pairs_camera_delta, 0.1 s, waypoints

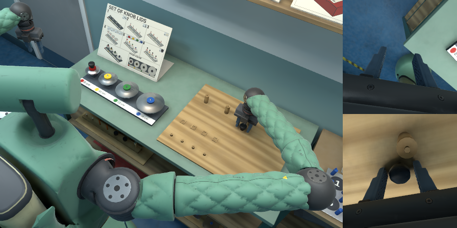R 345 63 1390, -4 63 77, 82 46 -34, 48. L -681 -323 1453, -4 64 77, 99 11 -4, 48. Base. Camera 1124, 4 -64 -77

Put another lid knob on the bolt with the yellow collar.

R: position x=+0 y=+0 z=+0 rotation rx=+0.0 ry=-0.1 rz=+0.3 grip=-18 | L: position x=+0 y=+0 z=+0 rotation rx=+0.0 ry=-0.3 rz=-0.6 | base forward=+0 left=+0 turn_left=+0.0
